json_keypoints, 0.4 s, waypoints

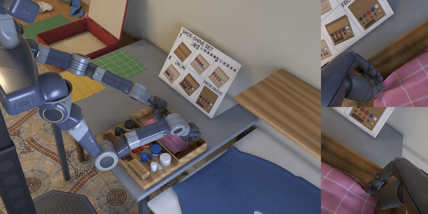R 609 -309 33, 2 11 -99, 100 6 3, 0, tips 14 47 120, 24 43 123, 6 58 123, -10 43 56, -22 41 51. L 593 -122 31, 2 -5 -100, -100 -9 -2, 0, tips 17 -39 123, 24 -51 125, 6 -49 124, -10 -43 56, -22 -41 51. Base. Camera -196 -1164 1290, 45 59 -67, 82 -58 4
{"right": {"points": [607.1, -321.9, 152.7, 599.4, -309.9, 33.1, 619.3, -308.6, 33.6], "thumb": [13.6, 47.3, 119.9], "index": [23.8, 42.9, 123.0], "middle": [5.7, 58.3, 122.8], "ring": [-10.0, 42.6, 55.7], "little": [-21.7, 41.5, 50.9]}, "left": {"points": [590.5, -115.6, 150.6, 583.0, -123.0, 30.6, 602.9, -121.2, 30.9], "thumb": [17.1, -39.0, 123.5], "index": [24.4, -51.1, 125.4], "middle": [5.7, -48.6, 123.8], "ring": [-9.7, -42.9, 56.3], "little": [-21.8, -41.5, 51.1]}, "base": [0.0, 0.0, 0.000]}

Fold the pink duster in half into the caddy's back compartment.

{"right": {"points": [607.1, -322.0, 152.8, 587.9, -310.7, 32.9, 630.8, -308.0, 34.0], "thumb": [15.2, 24.9, 123.9], "index": [24.9, 66.0, 125.8], "middle": [6.8, 68.4, 125.0], "ring": [-9.9, 40.4, 62.0], "little": [-21.9, 40.5, 56.9]}, "left": {"points": [590.5, -115.5, 150.4, 570.5, -123.9, 30.3, 615.3, -119.9, 31.0], "thumb": [15.0, -25.5, 124.1], "index": [23.6, -70.2, 126.3], "middle": [5.8, -68.8, 125.5], "ring": [-9.9, -40.8, 61.8], "little": [-20.9, -39.2, 59.3]}}
